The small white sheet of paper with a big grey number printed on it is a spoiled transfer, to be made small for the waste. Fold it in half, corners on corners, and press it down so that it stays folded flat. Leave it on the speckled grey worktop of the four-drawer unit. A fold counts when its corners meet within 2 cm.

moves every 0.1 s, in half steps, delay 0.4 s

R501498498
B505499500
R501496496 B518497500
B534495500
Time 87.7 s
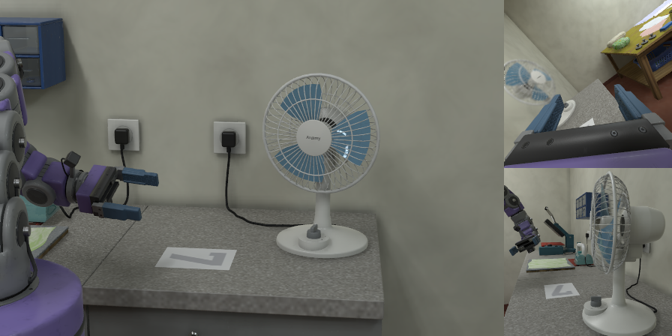C513 R447611655597507475475543413094e371556645

B543494500
B544494500
B536495500
B521497500
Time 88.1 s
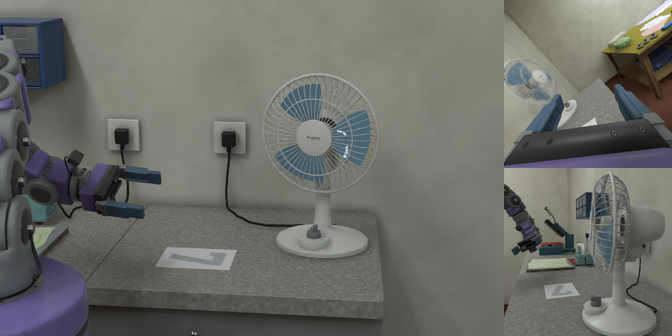C513 R450610659597506475475543413094e373556647

hold
hold
hold
hold
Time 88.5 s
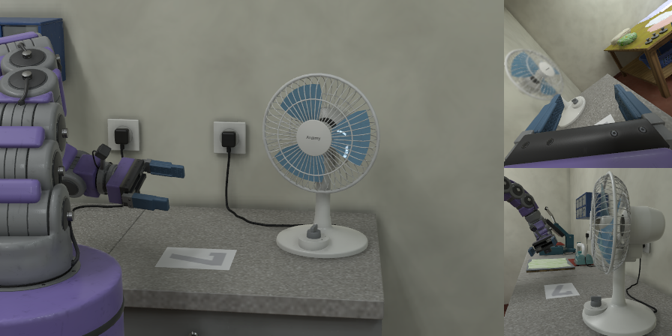C513 R460611673597507475474543413094e383556662

hold
R502498497499498502500
R505504503494486505500
R509508508486474510500
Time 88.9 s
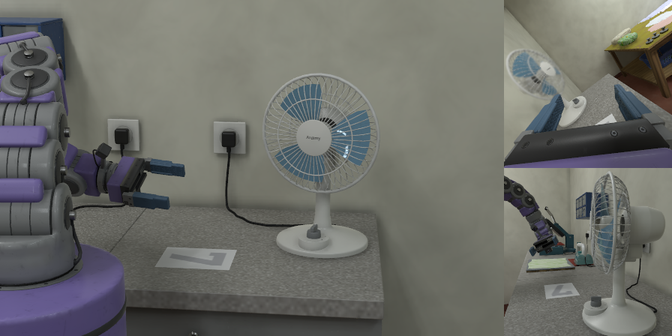C513 R459610674597507475475543413094e383556664

R511510512482470512500
R511512512482470512496
R508514513484468513500
R507512512484468513500
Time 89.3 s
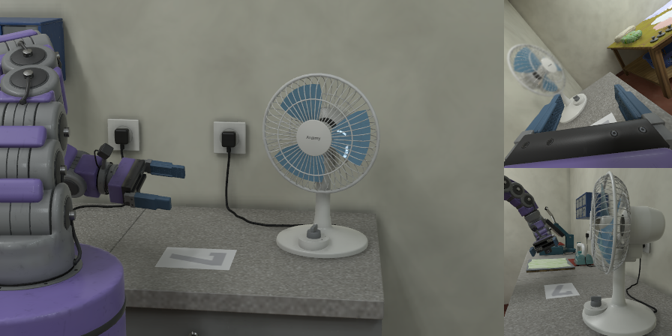C513 R460611674598508481480539410094e383556662

R507512512484470513500
R507514512481468514500
R505514513481468514500
R506512509484470513497
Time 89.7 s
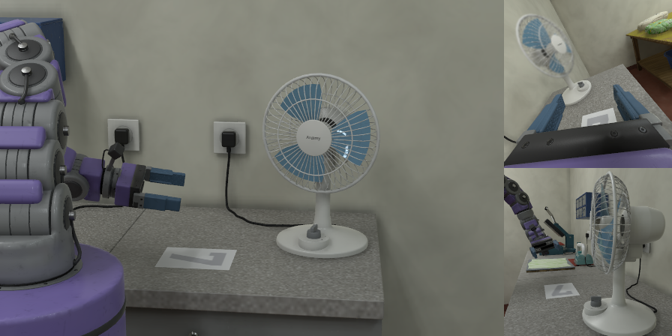C513 R462615677599516503499526403090e380554656

R504514512484468513500
R505514511481468514500
R503514509481468514500
R503512509484470513500
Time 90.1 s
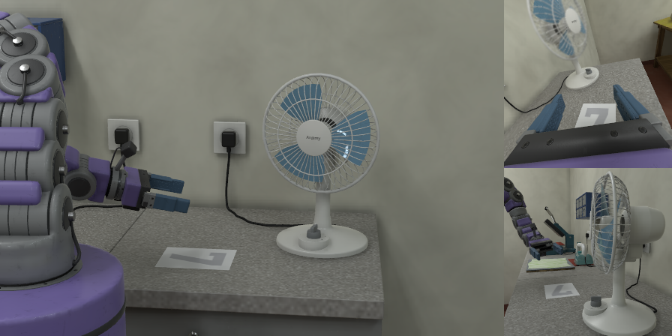C513 R464618680594526523520513403090e378552648

R504510505486476510500e500514471
R502508504489480509497e511500491
R502508504490484508500
R503504502490484508496
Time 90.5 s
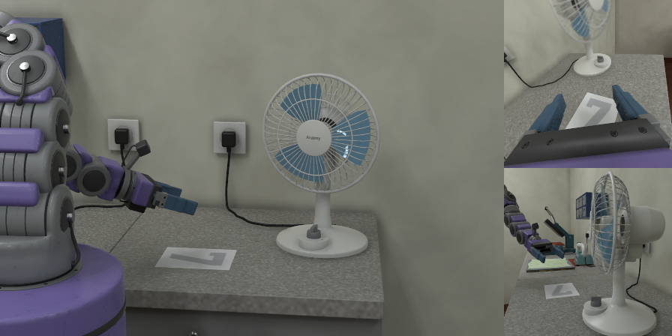C513 R465621684583538540542503409087e375555639

R505504503490482508500
R505508503489478509500
R504510505489474509500
R503510509486470510500
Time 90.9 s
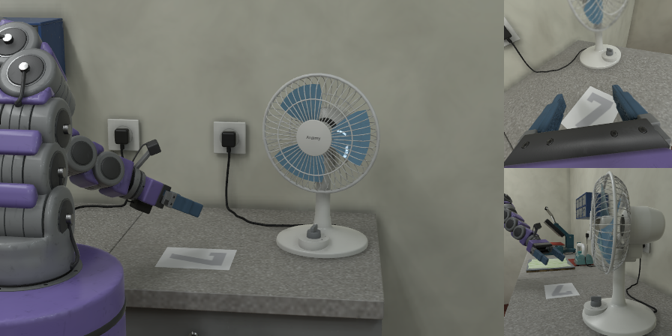C513 R466624685575546547554498416087e376558634

R504512508483468510500
R505512506482468512500
R505510503485472511497e608452501
R506506502490480508500e609458497
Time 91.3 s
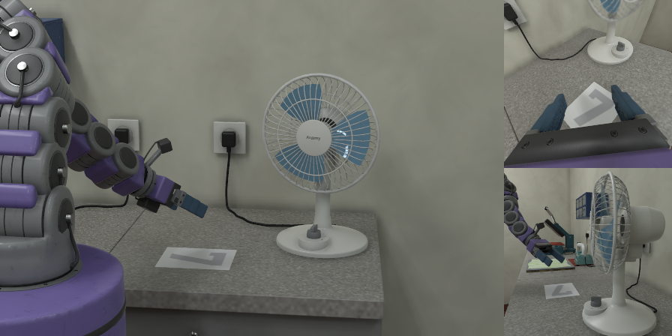C513 R467626686563556554568495427083e389545640

R506502502492484504500e612466492
R507500500492486504500e617470481
R508500498492488504500e619480472
R508504498492486504500e617492464
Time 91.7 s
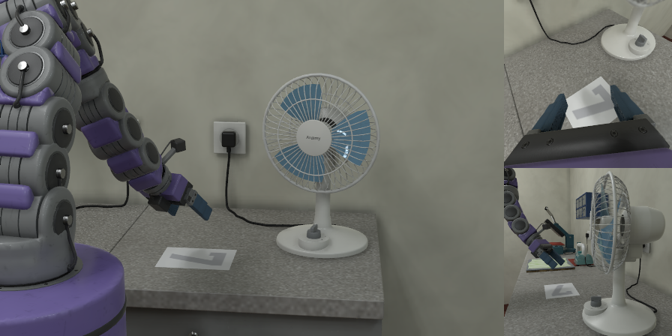C513 R467630687546567558582493443080e411535642

R507506500491482506500e610502459
R507506500488480507500e596506459
R508508498487476508497
R506510499485472511500
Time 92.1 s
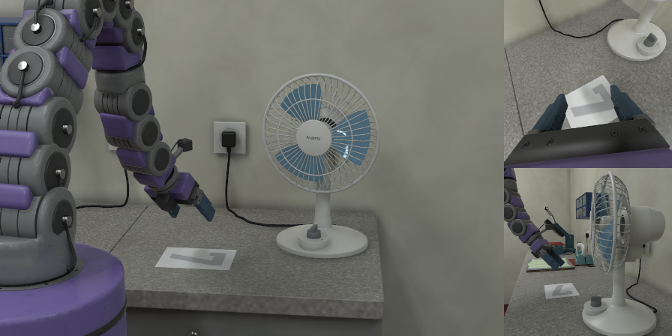C513 R467631688538572558587493452080e434528638

R506514499482468512500
R504514501482468512500
R501510498483474510500
R501502498491486506500
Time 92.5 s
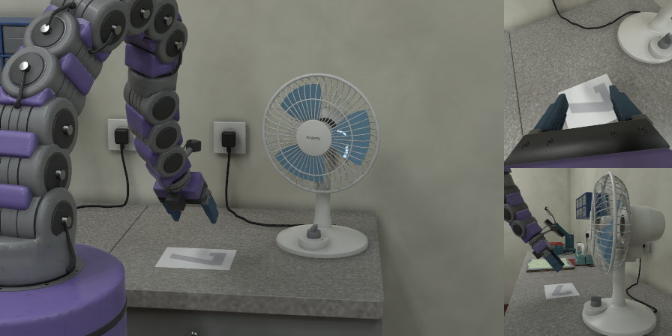C513 R468633689524579556594495467077e454529631

R498500496
hold
hold
hold
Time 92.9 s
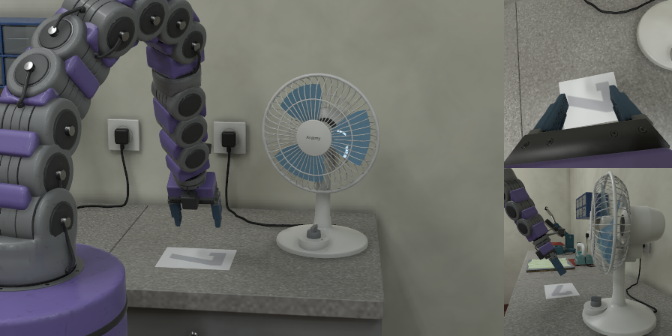C513 R468636690507587550599500487077e462529630

hold
R498496499
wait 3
R498524496
R496552495
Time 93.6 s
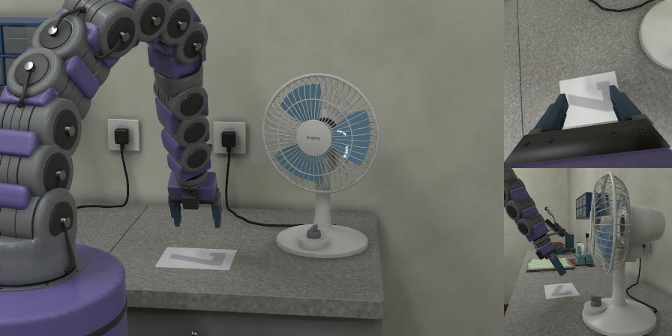C513 R468636690506587549599500487077e462529630

R500562500
R501554506e521562505
R501542503
R501532498500502500500
R501522498
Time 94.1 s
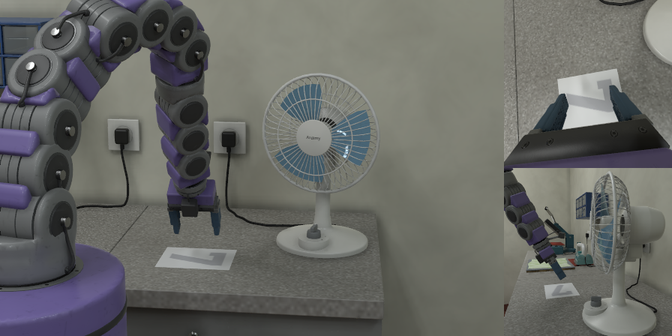C513 R468642689506587549599500487077e464534631

R500518500
R499510497
R499510497500500500497e505518493
R498510499498500499509
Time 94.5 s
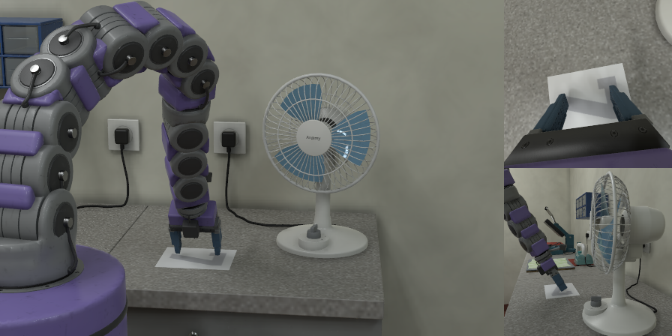C513 R468652691506587549599501487077e468545632

hold
R498510499
hold
hold
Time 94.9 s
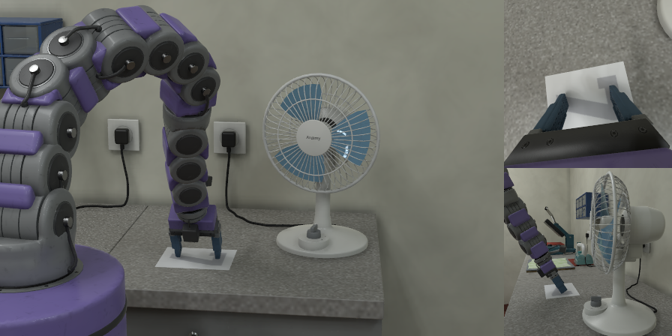C513 R468653691506586550599501487075e469547630

R498510499500500500490
R498508499500500500490
R498508499498500499490
R498508499497498501492
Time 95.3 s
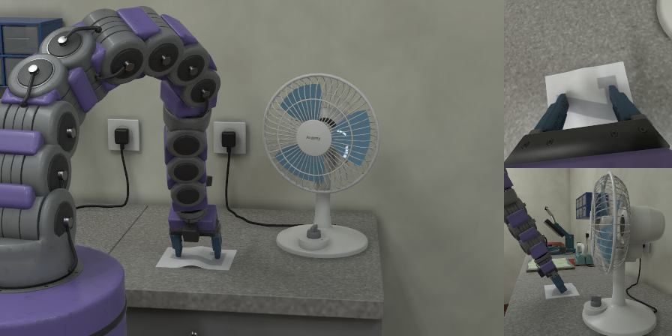C513 R468653691506586550599501487076e469547630

Re500510500
R500508500500500500492
hold
hold
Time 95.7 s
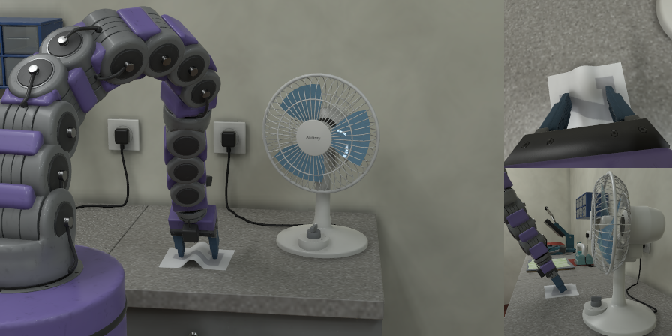C513 R468653691506586550599501487060e469547630

hold
R498508499498500499490
R498508499498500499490
hold
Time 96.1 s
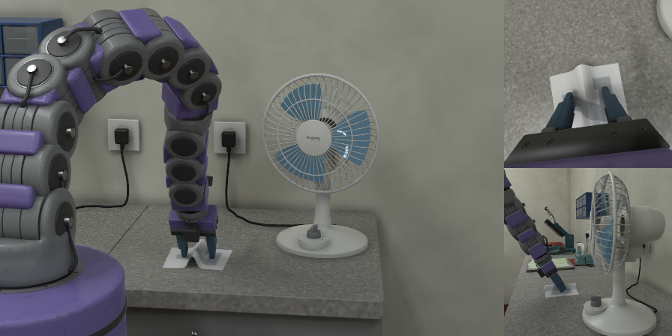C513 R468653691506586550599501487051e470548629

hold
R498506499500500500497
R498500499
R498494499500500500490
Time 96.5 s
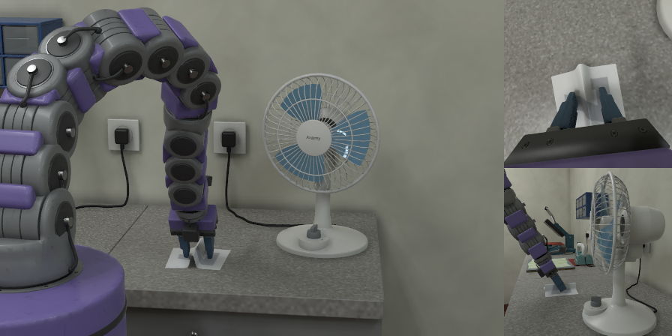C513 R468653691506586550599500487042e469548629

R498486499
R498480499500500500490
R498480499500500500490
R498482499500500500490
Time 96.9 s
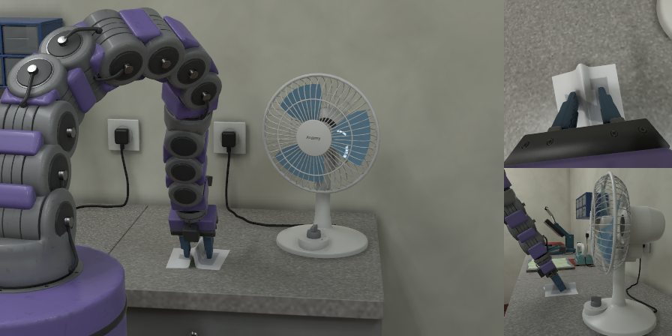C513 R468653691506586550599501487034e470548629

R498482499500500500490
R499480497500500500495
R498480499
R497482501
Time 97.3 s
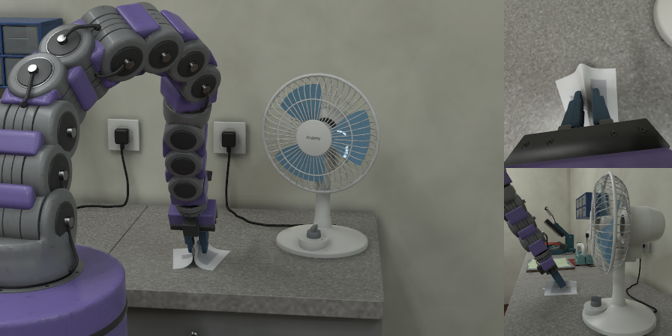C513 R468650691506586550599501487015e469545629

R498488499
hold
hold
hold
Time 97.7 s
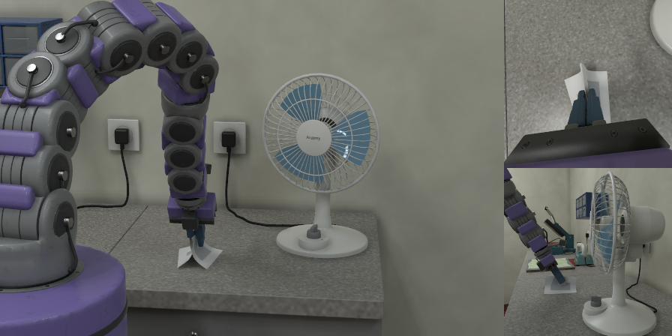C513 R467646691506587550599501487006e468541629

hold
hold
hold
hold
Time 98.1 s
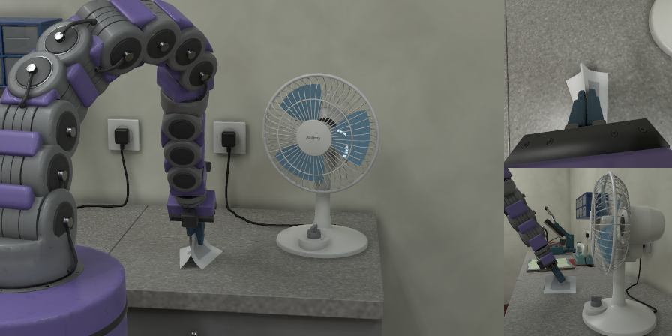C513 R467646691506587550599501487006e467540629

hold
hold
hold
hold
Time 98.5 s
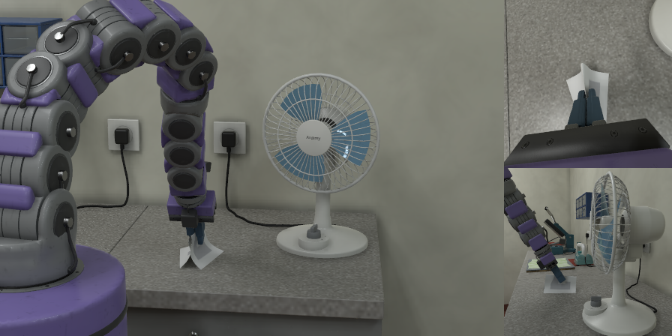C513 R467646691506587550599501487006e467540629

hold
hold
hold
hold
hold
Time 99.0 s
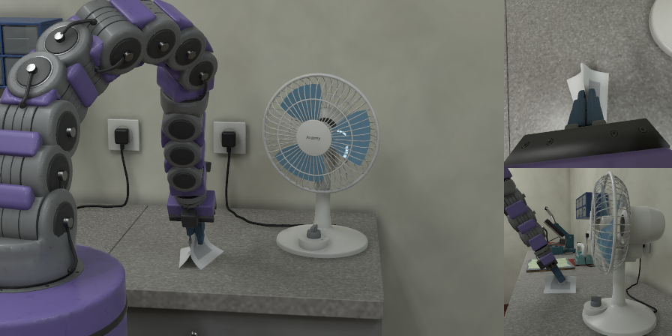C513 R467646691506587550599501487006e467540629

hold
hold
hold
hold
hold
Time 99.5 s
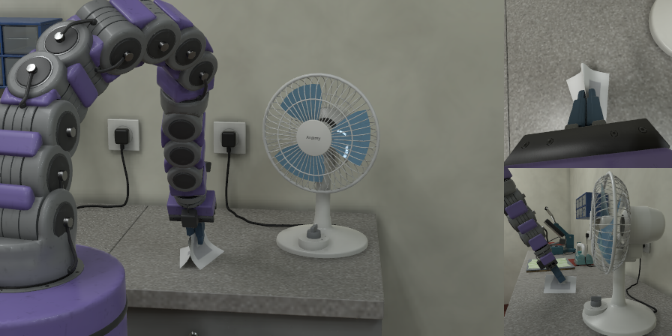C513 R467646691506587550599501487006e467540629

hold
hold
hold
hold
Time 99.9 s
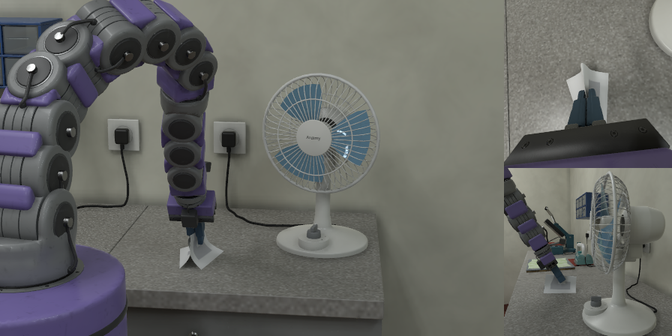C513 R467646691506587550599501487006e467540629

hold
hold
hold
hold
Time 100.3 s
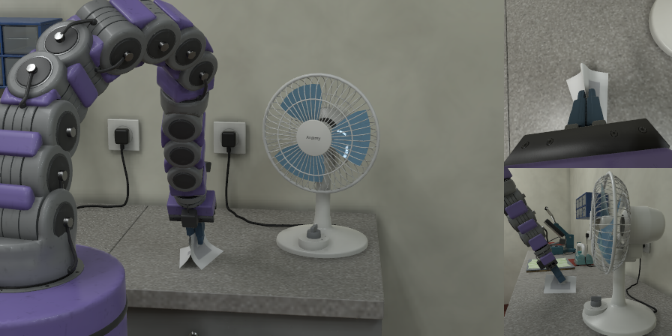C513 R467646691506587550599501487006e467540629

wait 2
R480484501503500514500
R462474506504500527500
R461476504505500532500
R466484503505500535500
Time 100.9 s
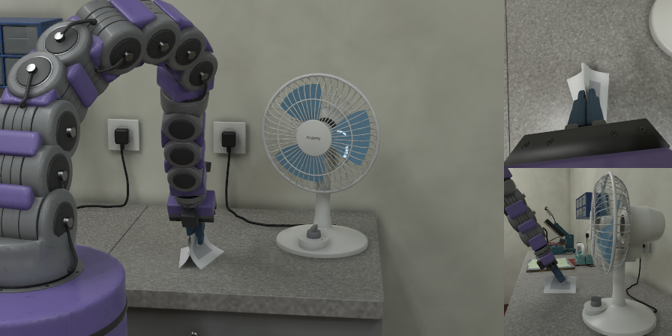C513 R467646691506587550599501487006e467540629

R470490501505500535500
R471494500505498532500
R471496500506498533500
R471496500505500535500
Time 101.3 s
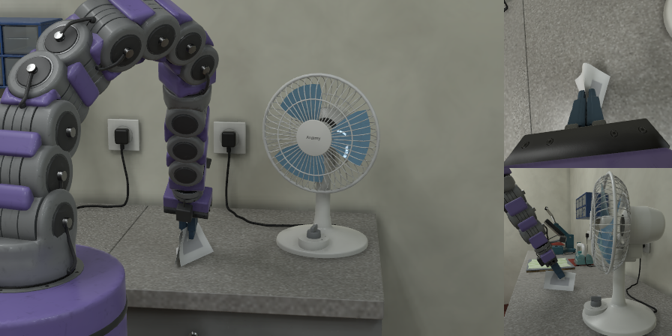C513 R461642692493586551598516487006e468537629

R473496501505500535500
R474494502506500533500
R474492502506500533500
R477496499505500532500
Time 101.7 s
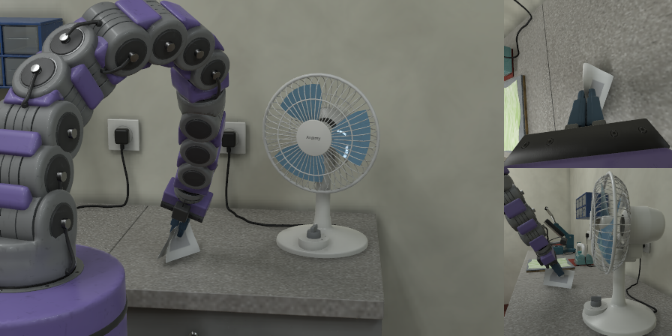C513 R455641693473580554591539488006e474540627

R491512496503498521500
R508526496
R522532496501500498500
R528534495501502496500
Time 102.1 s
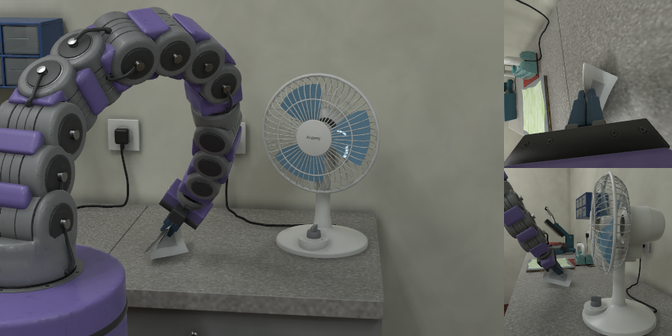C513 R450640694455569557579560489006e479546626

R529530493499500494500
R529522493498500492500
R525514495500500493500
R518508495499500494500
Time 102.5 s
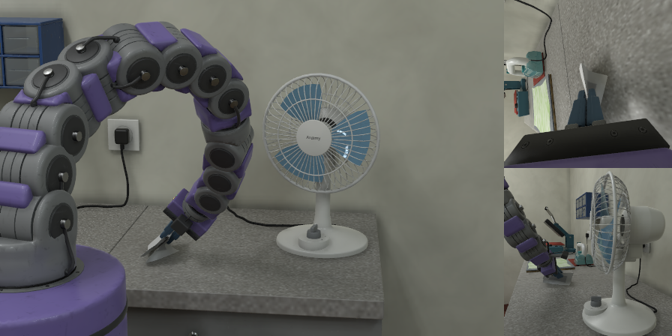C513 R451645693449564557574567490006e482553627

R509502497
R504498498
R501498498501502498500
hold
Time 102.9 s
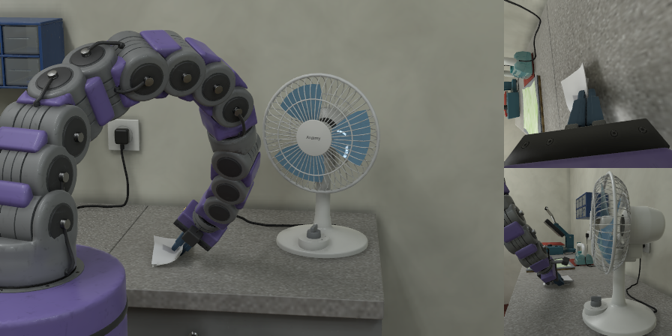C513 R457651692452567557576564490006e484557628

hold
hold
hold
R503494499500500500508
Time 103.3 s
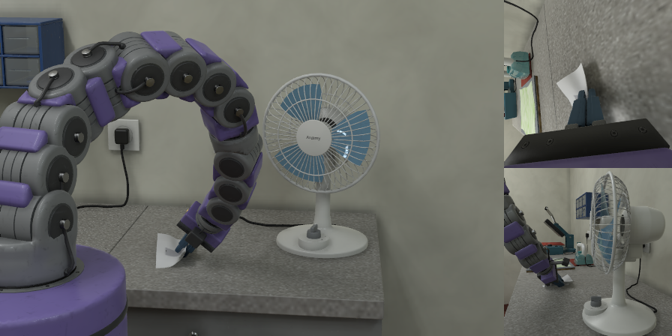C513 R459651692453568557577562490006e484557628

R508488498500500500522
R515484496499500497500
R519482496499500494521
R527478496500500490500
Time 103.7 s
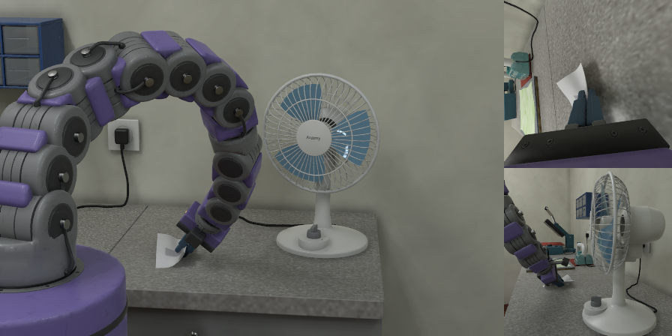C513 R459651692453568557577562489008e484557628

R532476495500500483519
R535472495499500477500
R533472494497496476507
R519480494497486479500
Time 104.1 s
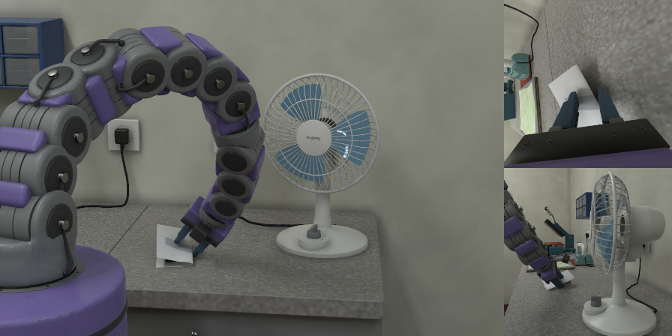C513 R462648692455569556579560489041e485554627

R505490496498474482500
R498496499499468484500
R497496498499466487503
R497494498501466488500
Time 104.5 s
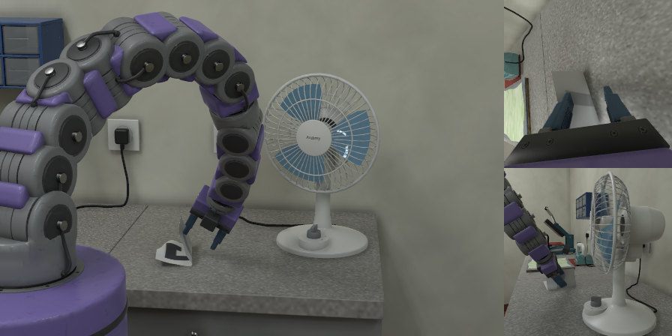C513 R470643690465576555588547490057e484545626

R499496497500468486500
R496498495500468486500
R496496495500468486500
R499496497500468486500
